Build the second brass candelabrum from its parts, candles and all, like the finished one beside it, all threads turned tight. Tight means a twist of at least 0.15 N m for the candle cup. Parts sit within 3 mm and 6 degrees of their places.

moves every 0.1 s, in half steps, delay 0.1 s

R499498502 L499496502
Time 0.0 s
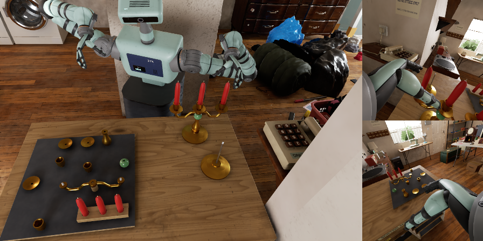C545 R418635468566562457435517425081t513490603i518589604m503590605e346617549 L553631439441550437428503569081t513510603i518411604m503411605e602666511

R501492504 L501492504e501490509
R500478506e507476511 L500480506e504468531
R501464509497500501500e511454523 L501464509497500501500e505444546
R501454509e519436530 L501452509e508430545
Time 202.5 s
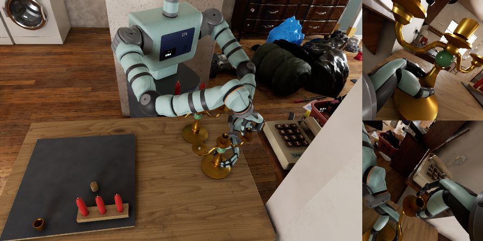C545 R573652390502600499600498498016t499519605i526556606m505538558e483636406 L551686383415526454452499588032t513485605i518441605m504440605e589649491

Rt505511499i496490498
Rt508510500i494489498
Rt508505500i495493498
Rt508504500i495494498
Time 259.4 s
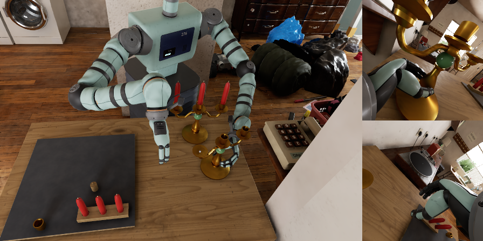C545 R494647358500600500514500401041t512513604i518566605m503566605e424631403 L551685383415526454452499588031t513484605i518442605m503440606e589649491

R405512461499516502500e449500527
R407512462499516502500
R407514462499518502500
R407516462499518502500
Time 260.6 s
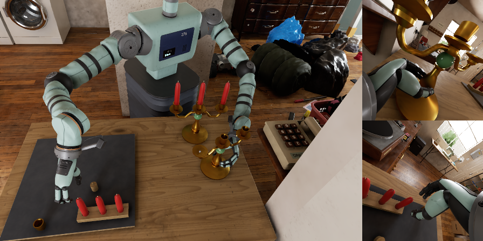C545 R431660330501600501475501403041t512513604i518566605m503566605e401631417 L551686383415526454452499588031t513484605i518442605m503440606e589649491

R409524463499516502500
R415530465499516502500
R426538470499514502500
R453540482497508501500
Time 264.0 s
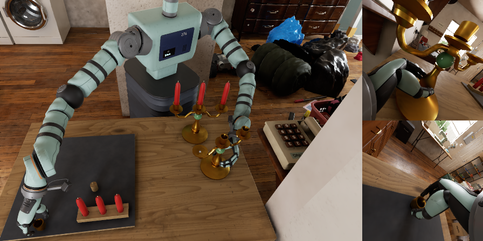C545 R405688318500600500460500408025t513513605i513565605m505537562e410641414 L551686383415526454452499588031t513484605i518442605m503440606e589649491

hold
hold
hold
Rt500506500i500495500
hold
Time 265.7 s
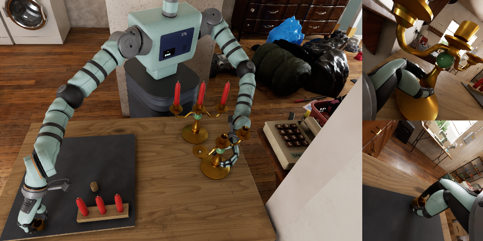C545 R405688318500600500460500408013t513521604i513557605m505537559e410641414 L551686383415526454452499588031t513485605i518442605m504440605e589649491

Rm500500497
R499484504
R499462504
R511440512500498500500m500500498
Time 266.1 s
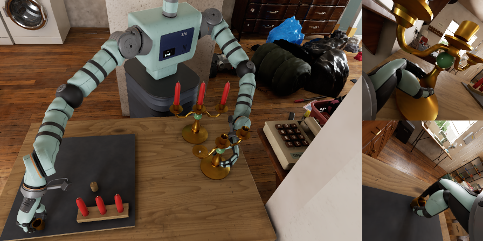C545 R405686318500600500460500408013t513521604i512557605m505537556e409640414 L551686383415526454452499588031t513485605i518442605m504440605e589649491

R530426525500492500500
R546422539500486500500
R564430554500482500500m500501498
R574440561500480500500
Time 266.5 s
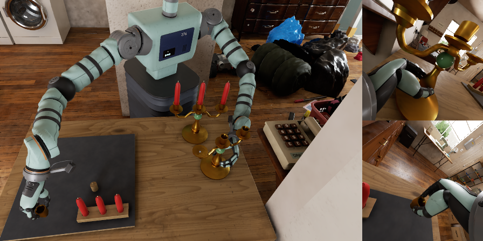C545 R412671324499600499467499406013t513521604i512557605m506537554e403635417 L551686383415526454452499588031t513485605i518442605m504440605e590649491

R575444564500478500500
R580446563501478498500
R584448558501476498500
R587454555500476500500
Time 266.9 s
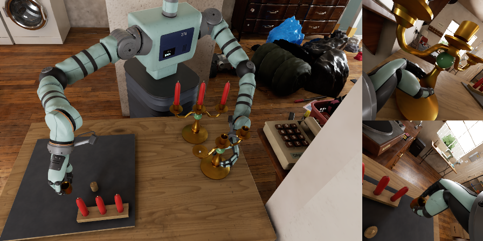C545 R429660337499600498482498402014t513521604i512557605m505538553e395630423 L551686383415526454452499588031t513485605i518442605m504440605e589649491

R592460552500474500500
R598464548503474499500
R601468545503474499500
R602472541500472500500e526492473
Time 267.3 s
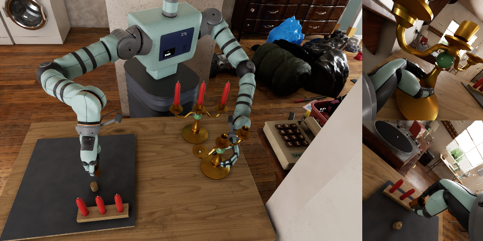C545 R449652347499600498501498400014t513521604i512557605m505538553e395624422 L551686383415526454452499588031t513485605i518442605m504440605e589649491

R603478539498470499500
R604482535499472497500
R607484534501472498500
R609484533500470500500e562526455
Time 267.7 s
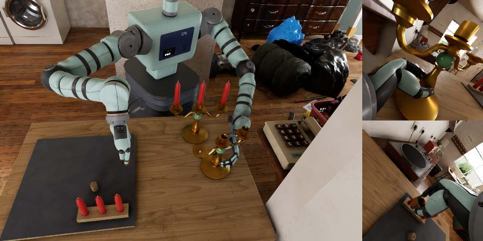C545 R471648355499600497522497402014t513521604i512557605m505538553e402623416 L551686383415526454452499588031t513485605i518442605m504440605e589649491

R609484533500470500500e570532456
R609486533498470499500
R607486532498472499500
R605486532500472500500
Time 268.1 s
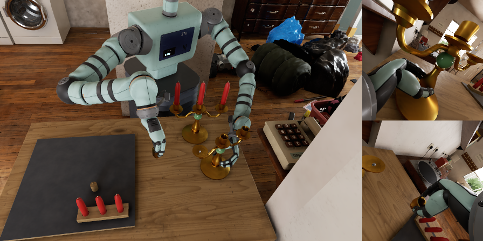C545 R495646362498600496543497410014t513521604i512557605m505538553e416628407 L551686383415526454452499588031t513485605i518442605m504441605e589649491

R605484532501472498500
R604488531499472497500e588520477 Lt497480495m500508497
R600492530498474499500e586522483
R582504526498480499500
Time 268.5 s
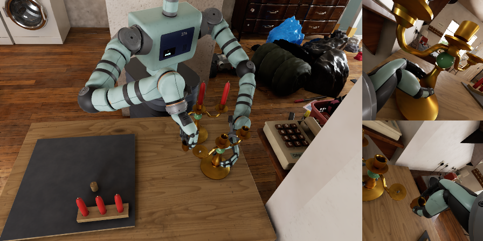C545 R518644368499600496561497421014t513521604i512557605m505538553e435631400 L551686383415526454452499588031t513485605i518442605m504440605e589649491

R554518521498490499500
R527520513
R508510507501498498500
hold
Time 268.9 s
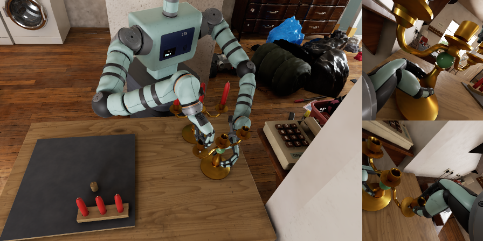C545 R528648372499600495566497425014t513521604i512557605m505538553e445634399 L551686383415526454452499588031t513485605i518442605m504440605e589649491

hold
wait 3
R499498502
hold
Rt499509498i502489497
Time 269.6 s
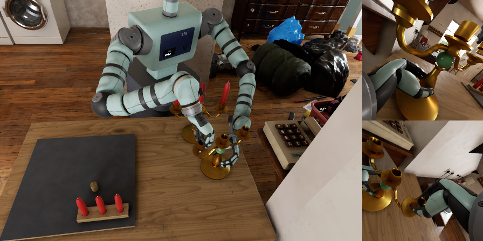C545 R528648372500600495566496425014t513521604i512557605m505538553e445635399 L551686383415526454452499588031t513485605i518442605m504440605e589649491

hold
hold
R499498502
R502504501
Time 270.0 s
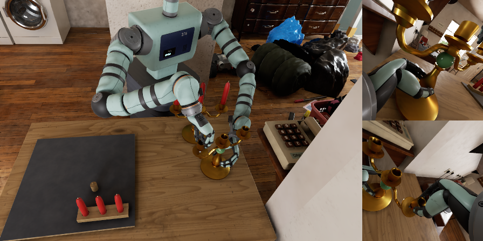C545 R528648372500600495566496425014t511521604i513557605m505538553e445635399 L551686383415526454452499588031t513485605i518442605m504440605e589649491

R502506501
R501504503
R501502504t502510498i501490498
R501502504
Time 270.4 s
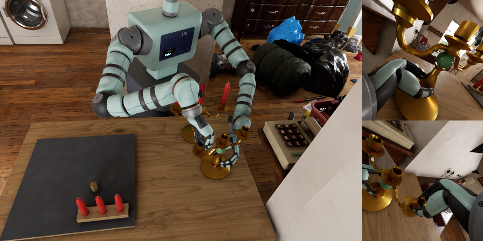C545 R528650371500600495566496425014t511521604i513557605m505538553e445636400 L551686383415526454452499588031t513485605i518442605m504440605e589649491

R499502502
R499502502
R501502503
hold
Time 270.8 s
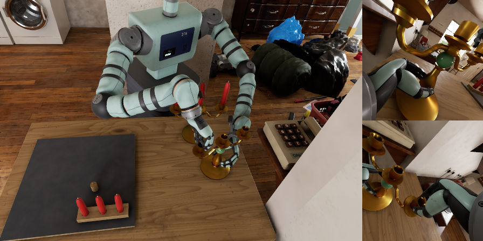C545 R528651371500600495566496425014t512521604i512557606m505538553e444637400 L551686383415526454452499588031t513485605i518442605m504440605e589649491

R499498502
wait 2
Rt500503499i500497499m500500501
Rt500496500i500504500m500500502
Rt499495500i502505500
Rt493497500i507503500m500500502
Rt487502500i512498500m500500502
